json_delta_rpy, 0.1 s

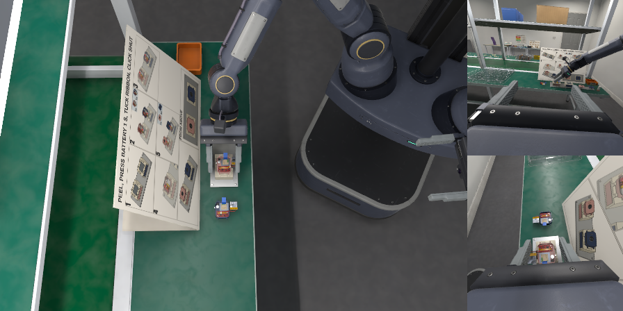R 524 -364 57, 62 33 -71, 47 -88 0, 56. L 379 44 237, 52 -85 -7, -85 -52 -2, 110. Base. Camera 827 -190 1134, -30 -15 -94, -46 89 1

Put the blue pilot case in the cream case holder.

{"right": {"position": {"x": 11.4, "y": 5.2, "z": -0.6}, "rotation": {"roll": -0.1, "pitch": 1.0, "yaw": 0.0}}, "left": {"position": {"x": -0.4, "y": 0.1, "z": 0.2}}}
